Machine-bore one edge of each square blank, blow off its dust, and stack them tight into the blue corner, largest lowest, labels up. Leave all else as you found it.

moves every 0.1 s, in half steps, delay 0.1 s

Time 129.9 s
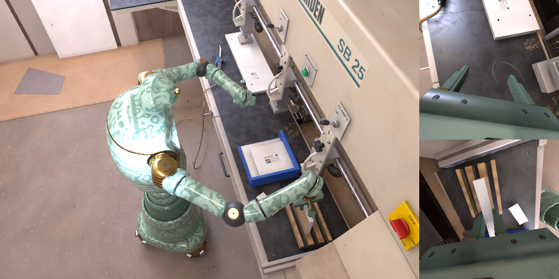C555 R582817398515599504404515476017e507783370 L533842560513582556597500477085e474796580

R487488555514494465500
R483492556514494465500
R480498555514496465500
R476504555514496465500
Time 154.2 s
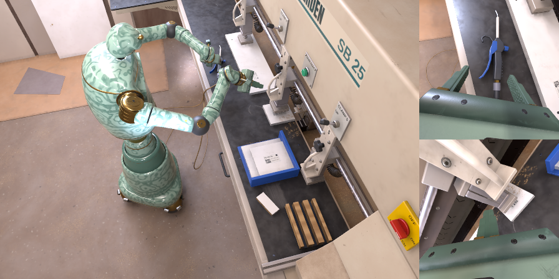C555 R552815559581557514473557422000e473802490 L489842640512582556598500478085e430796660

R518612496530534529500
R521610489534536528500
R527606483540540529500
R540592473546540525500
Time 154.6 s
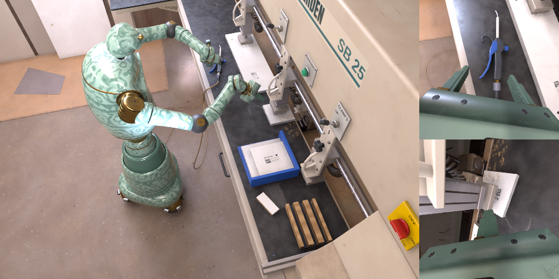C555 R557841558568572510441563449000e471809500 L489842640512582556598500478085e430796660

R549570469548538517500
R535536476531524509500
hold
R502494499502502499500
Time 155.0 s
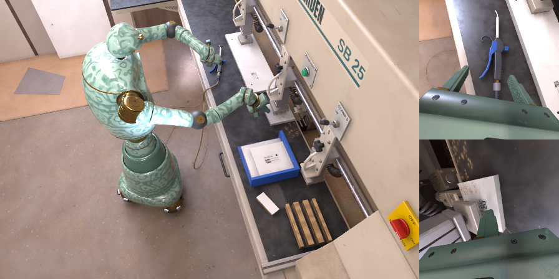C555 R565854553562577516426564481000e471808504 L489842640512582556598500478085e430796660

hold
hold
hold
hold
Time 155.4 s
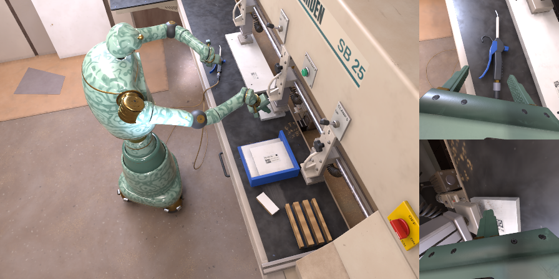C555 R565854553562576516426564482000e471808504 L489842640512582556598500478085e430796660

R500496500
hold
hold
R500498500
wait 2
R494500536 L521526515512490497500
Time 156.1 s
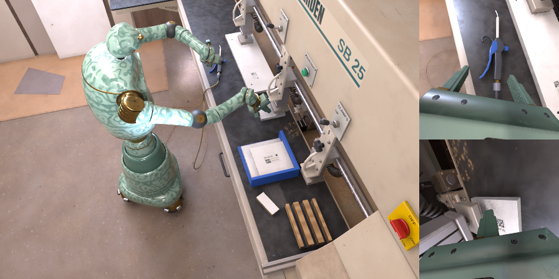C555 R565854553563576516426565482000e471808505 L489842640512582556598500478085e430796660

R493504568 L541552528524482497497
R494512565 L543564532526482496500
R497518537 L531560528518488496496
R496520512 L516556518511494495500
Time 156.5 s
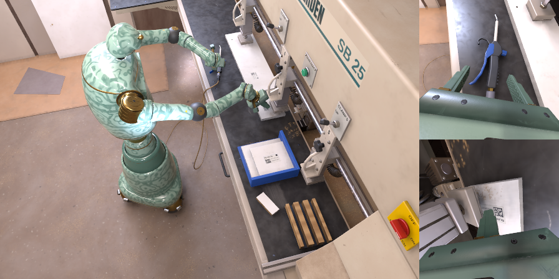C555 R565855563562576516426564482000e470805515 L495850645507574567599501488082e434801652

R494516501 L506550513
R479512492 L501532509
R462506484 L499512503500500500460
R450506472e493556413 L500502500500500500460
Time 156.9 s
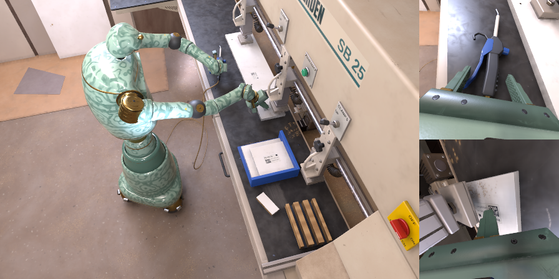C555 R562858564563576516426565482000e469810511 L498860649506571570600500491063e434807647

R449506471 L501500497500500500490
R449506475 L500500500499500498490
R447506476 L500500500499500498490
R446504475 L498500501500500500490
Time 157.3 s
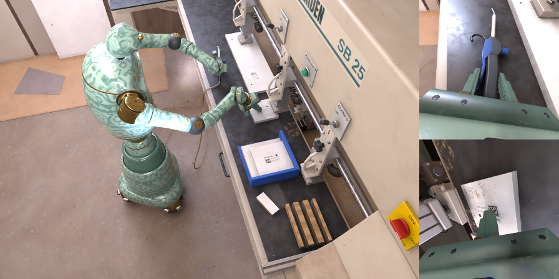C555 R553858560563576516426565482000e467817499 L498860648506571570600500491034e434807647

R448504474 L500500500500500500490
R449504475 L500500500500500500490
R448504478 L500496500
R447504476 L497470499
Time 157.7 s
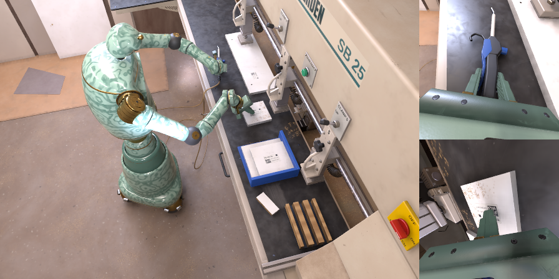C555 R541858554563576516426565482000e462824487 L498860648506571570600500491033e434807648

R449504475 L492440498500502500500
R448504474 L486436497495512503500
R446504475 L481448496493524507500
R446504475 L472464494489536512500
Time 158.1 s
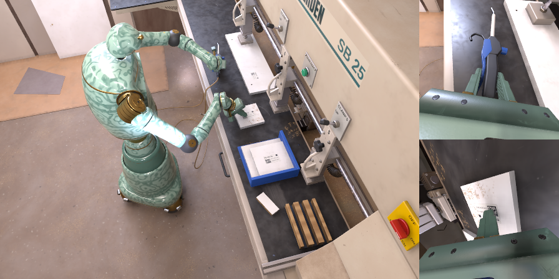C555 R530858549563576516426565482000e457827479 L496851648510573568599501485033e432802655

R446504475 L468474490485544514500
R437504475 L462478488483548515500
R426504476 L460476485485550514500
R416504475 L456476483485552514500
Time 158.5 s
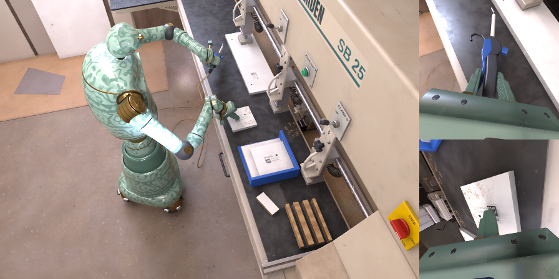C555 R520858545563576516426565482000e453830473 L490846646521580557590506458033e425801664

R417502476 L454476479485552514500
R458486489 L452476476488554515500
R506472501 L455476476490550514500
R520474506 L472484485494532509500
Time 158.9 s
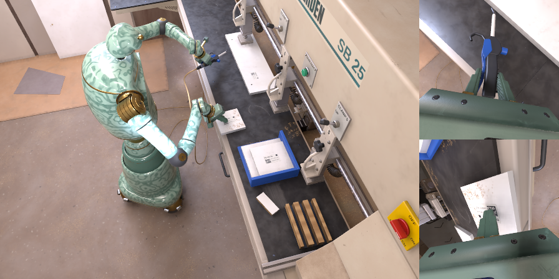C555 R506857541563576516426565482000e447832466 L480841642531587538567508427033e414799674

R510488501 L487494494
L496498498498502501500
hold
hold
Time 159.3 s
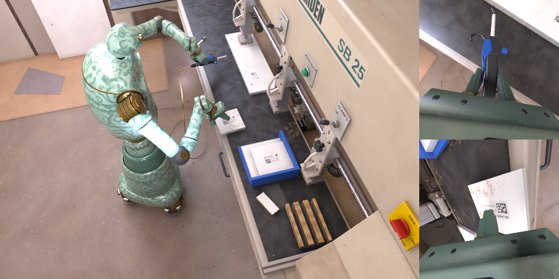C555 R509854542562577516426564482000e449831468 L477840640533589531556508418033e410798677

L500498500
hold
R497500499
R497502499
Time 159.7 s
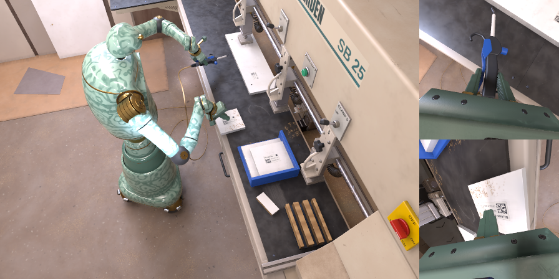C555 R509854542562577516426564482000e449831468 L477840640533589531556508417033e410798677

hold
hold
hold
hold
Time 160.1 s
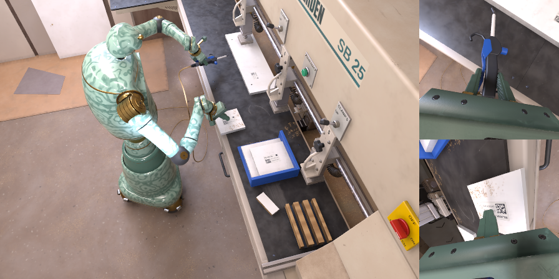C555 R508855542562577516426564482000e449831468 L477840640533589531556508417033e410798677

R504508502 L478488488496522505500
R507516503 L459480472491544508500
R508520505 L447476465487554510500
R502518503 L449478464487556510500
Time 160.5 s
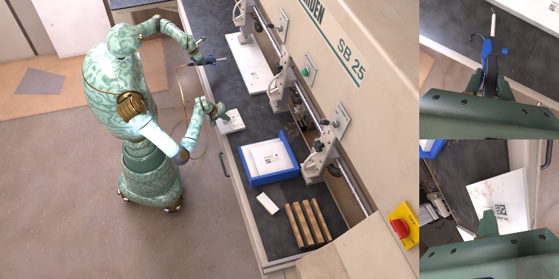C555 R510857542562577516426564482000e449832468 L472837636535592520538506408033e404797680

R482512497 L453480463487556510500
R459502490500498500510 L455482462487554510500
R459484488501498497500 L457482461486554508500
R471470487501500494537 L460482462485554507500
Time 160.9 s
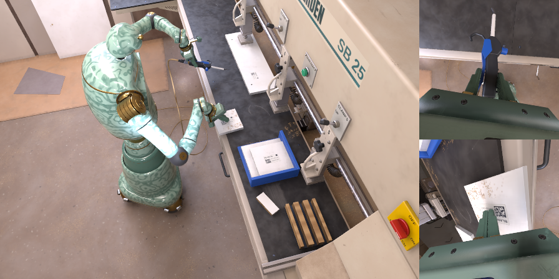C555 R505857541563576516426565481010e446833466 L462834629532595498499499400033e397796684

R476456484504502483500 L462484462485552507500
R466456479506500475540 L461486463484552505500
R461456475507500470537e469492451 L462486462483552503500e482510502
R462458474508500471500 L466488465485548502500
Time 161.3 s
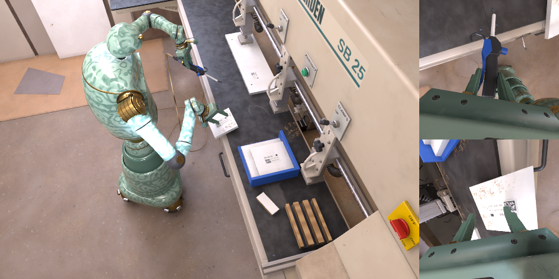C555 R500850539570569518433573484076e443833461 L455831622524595480466489407033e394795685

R476474484506500482500 L479492478491530501500
hold
hold
hold
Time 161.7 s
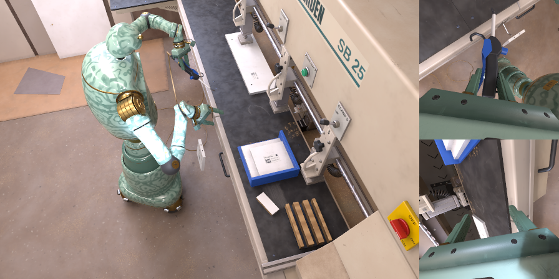C555 R495844535579558521444582487083e438831455 L450830617518593468446482418033e392797685

hold
hold
hold
hold
